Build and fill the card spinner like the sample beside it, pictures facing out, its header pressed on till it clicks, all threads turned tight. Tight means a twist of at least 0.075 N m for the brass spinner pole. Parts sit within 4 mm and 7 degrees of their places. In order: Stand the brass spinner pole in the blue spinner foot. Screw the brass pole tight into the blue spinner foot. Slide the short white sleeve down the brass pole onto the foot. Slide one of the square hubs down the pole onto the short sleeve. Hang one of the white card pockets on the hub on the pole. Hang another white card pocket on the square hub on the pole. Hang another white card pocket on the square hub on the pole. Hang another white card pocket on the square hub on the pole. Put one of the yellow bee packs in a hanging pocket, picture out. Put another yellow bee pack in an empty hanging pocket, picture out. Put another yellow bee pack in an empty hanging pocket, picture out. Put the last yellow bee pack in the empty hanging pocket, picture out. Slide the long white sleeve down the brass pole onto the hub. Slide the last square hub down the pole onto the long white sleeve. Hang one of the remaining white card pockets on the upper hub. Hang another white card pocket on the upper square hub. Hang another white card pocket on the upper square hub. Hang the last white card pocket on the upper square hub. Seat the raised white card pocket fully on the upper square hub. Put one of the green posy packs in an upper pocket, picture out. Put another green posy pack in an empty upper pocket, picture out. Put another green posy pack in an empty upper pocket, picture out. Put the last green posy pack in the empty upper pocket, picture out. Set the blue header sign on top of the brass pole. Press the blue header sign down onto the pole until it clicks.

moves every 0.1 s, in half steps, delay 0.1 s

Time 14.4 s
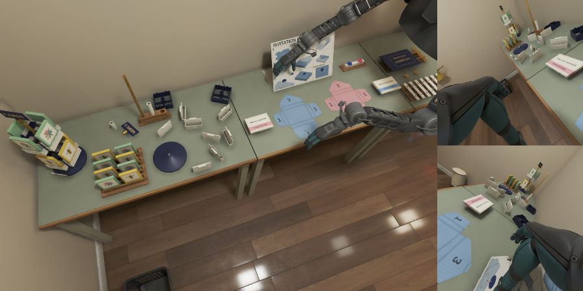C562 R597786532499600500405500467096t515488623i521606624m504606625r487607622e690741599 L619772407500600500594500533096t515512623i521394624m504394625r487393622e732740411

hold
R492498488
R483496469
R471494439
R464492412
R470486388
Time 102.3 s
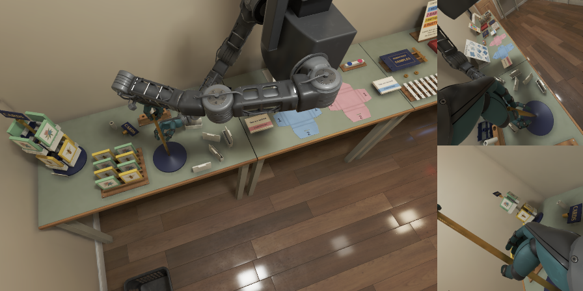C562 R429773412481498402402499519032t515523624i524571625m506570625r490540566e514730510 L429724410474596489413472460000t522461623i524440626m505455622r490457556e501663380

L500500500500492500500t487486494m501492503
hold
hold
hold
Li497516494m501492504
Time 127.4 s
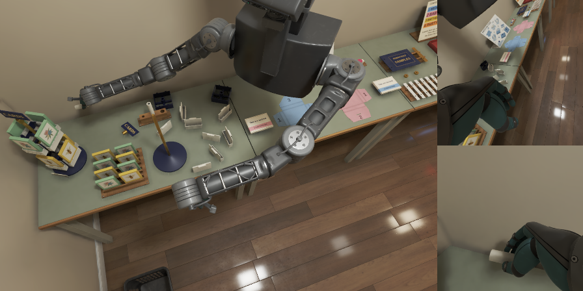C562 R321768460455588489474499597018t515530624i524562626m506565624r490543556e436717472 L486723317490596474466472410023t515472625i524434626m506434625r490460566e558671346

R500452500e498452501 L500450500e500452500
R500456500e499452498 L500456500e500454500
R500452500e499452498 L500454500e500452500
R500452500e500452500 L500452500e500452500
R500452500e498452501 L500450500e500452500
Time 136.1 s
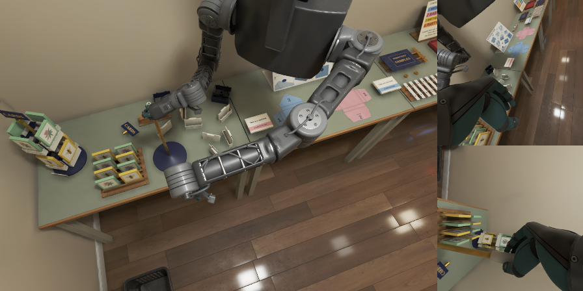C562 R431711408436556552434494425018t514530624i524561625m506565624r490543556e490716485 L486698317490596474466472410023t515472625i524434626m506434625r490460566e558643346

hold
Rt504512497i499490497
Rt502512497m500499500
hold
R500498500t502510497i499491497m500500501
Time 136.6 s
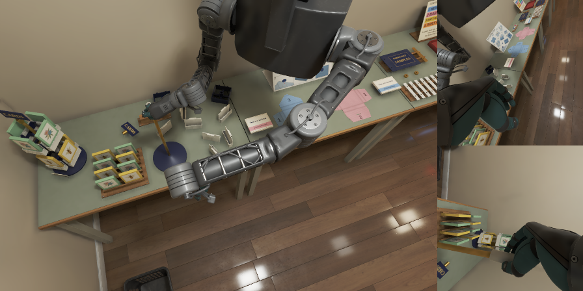C562 R431710408436556552434494425018t516530624i524562626m506564624r490543556e490716485 L486698317490596474466472410023t515472625i524434626m506434625r490460566e558643346

R500492500t502510498
R500486500m500499500
R500488500
R500494500t502507498i498493498m500500499
Rr500500501
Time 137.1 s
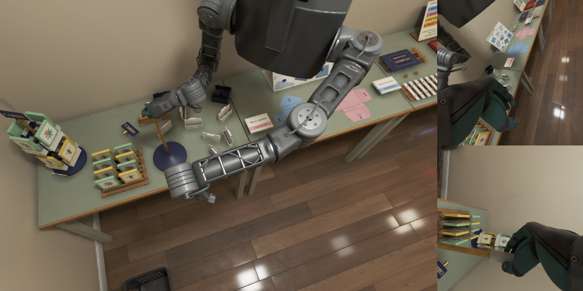C562 R431708408435556552435494425018t516530625i524561626m506565625r490543556e489716484 L486698317490596474466472410023t515472625i524434626m506434625r490460566e558643346

Rt502508498
Rt502507499i499494498
Rr500499501
hold
R499502498503500503500
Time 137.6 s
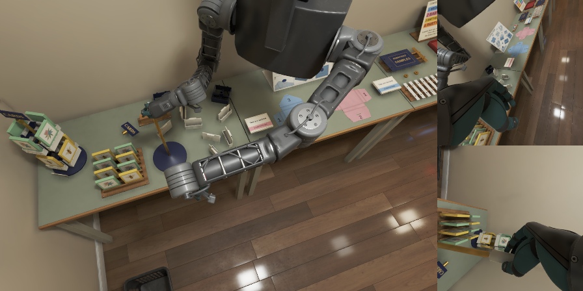C562 R431708408436556552434494425019t516529625i524562626m506565624r490543557e489716484 L486698317490596474466472410023t515472625i524434626m506434625r490460566e558643346

R499506498
R501510498503500503500
R500512500
R500512500502500501500
R500510500
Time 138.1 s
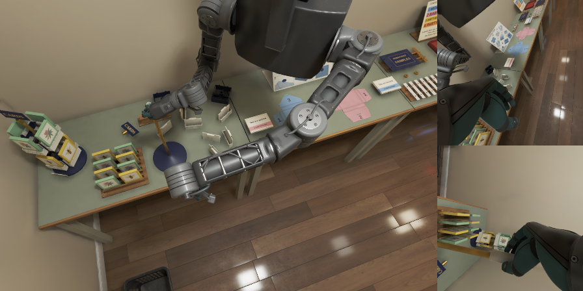C562 R431710408434554553435494425019t516529625i524562626m506565624r490542557e489716485 L486698317490596474466472410023t515472625i524434626m506434625r490460566e558643346

R500510500
R500510500
R500510500
R500508500
hold
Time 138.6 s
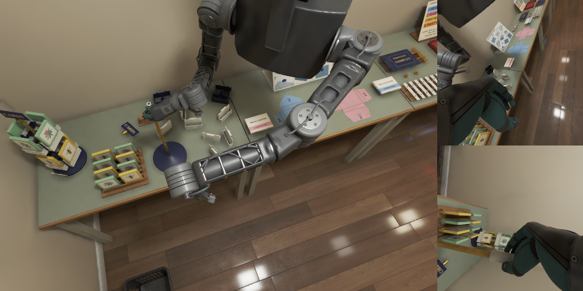C562 R431712408434553553435494425019t516529625i524562626m506565624r490542557e489716486 L486698317490596474466472410023t515472625i524434626m506434625r490460566e558643346

hold
hold
R500522500
R500548500
R502582499
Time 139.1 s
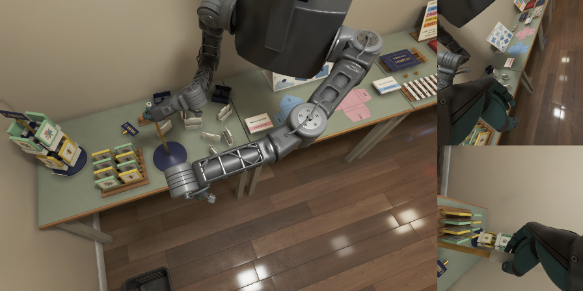C562 R431714408434553553435494425019t516529625i524562626m506565624r490542557e490716486 L486698317490596474466472410023t515472625i524434626m506434625r490460566e558643346

R502602499
R502614499e506494521
R502616499t501508498i499493498m500499500e502496514
R500616500t501510497m500498500e501498504
R502616499t502511497i499492498r500501499e503502497
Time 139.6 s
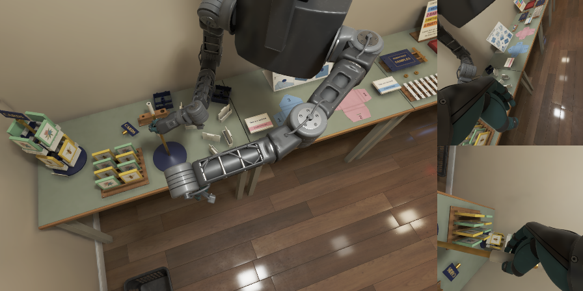C562 R431739408434553553434494425019t515529625i524562626m506565624r490542557e492714491 L486698317490596474466472410023t515472625i524434626m506434625r490460566e558643346

R502616499t502512496i499491497m500497499
R501616498t502513496i498490497
R501616498t502514496i498489496m500496498r500500499
R501616498e492508469
R503616497i499490497m500497499e472506464
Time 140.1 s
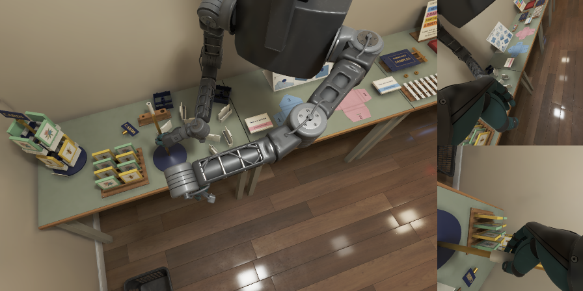C562 R431769408434553553435495425018t515530624i523562626m506564624r490543556e493716487 L486698317490596474466472410023t515472625i524434626m506434625r490460566e558643346

R504616499499498498500t503514496e470506456
R504612499
R505602496e487508444
R505582496e480506449
R503560497e485504459
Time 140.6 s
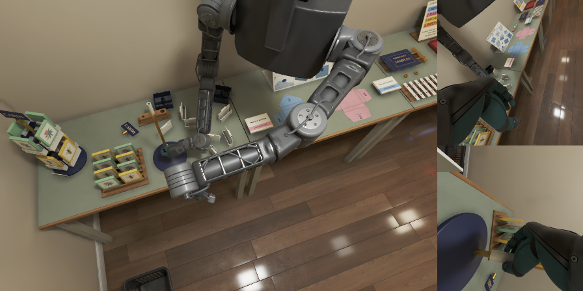C562 R431797408434553553435495424018t515530624i524562626m506564624r490543556e488718475 L486698317490596474466472410023t515472625i524434626m506434625r490460566e558643346

R503538497
R503522497
hold
hold
hold
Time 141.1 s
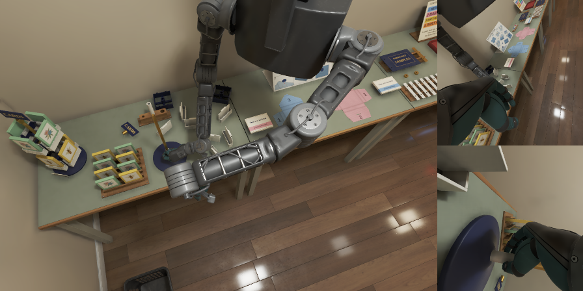C562 R431807408434553553435495424018t515530624i524562626m506564624r490543556e486718468 L486698317490596474466472410023t515472625i524434626m506434625r490460566e558643346

R502500499500500500500
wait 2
Rt504514496i498490497
Rt504512497i498491497m500498499
Rt502505499i499496499m500499500
Rt500499500i500501500m500501500
Rt500497500i501503500m500503500
Rt500496500i501505500m500505500
Rt500487500i500516500m500514501r500499504
Rm500511501r500499505
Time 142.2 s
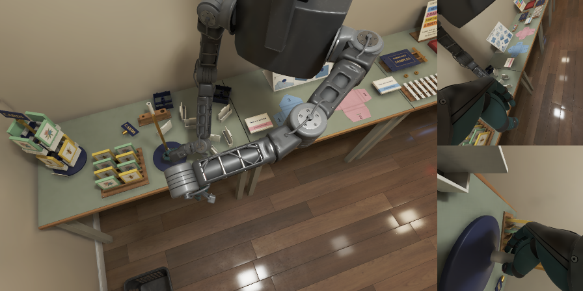C562 R431807408434553553435495424024t514527624i524565626m506567624r490543556e486718468 L486698317490596474466472410023t515472625i524434626m506434625r490460566e558644346

Ri499509500r500499505
Rt501497500i500502499r500499505
Rr500499505
Rr500499504
R512490491
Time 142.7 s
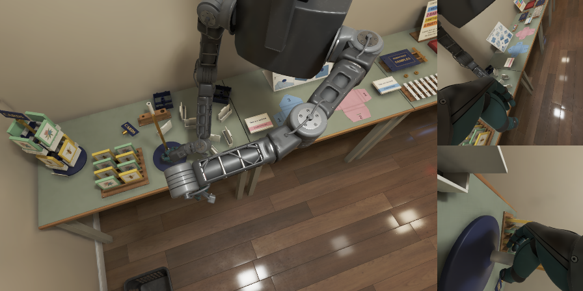C562 R431807408434553553435495424048t515515625i524578625m506578625r490541564e486718468 L486698317490596474466472410023t515472625i524434626m506434625r490460566e558644346

R527478478
R552462469495504497500e515502508
R567452471486510495500e511500516
R567452496475524492500e501498527
R557462526466536489500e507496540
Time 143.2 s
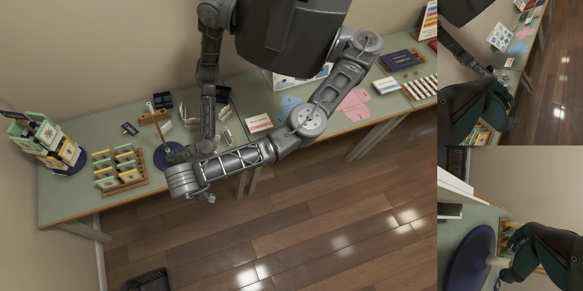C562 R440800403436557552433493426048t515515625i524578625m506578625r490540566e488719470 L486698317490596474466472410023t515472625i524434626m506434625r490460566e558644346

R541470553458546489500e521494554
R530478571454552492500e532492564
R517484586454554498500
R504488600455556502500
R495490613456556506500
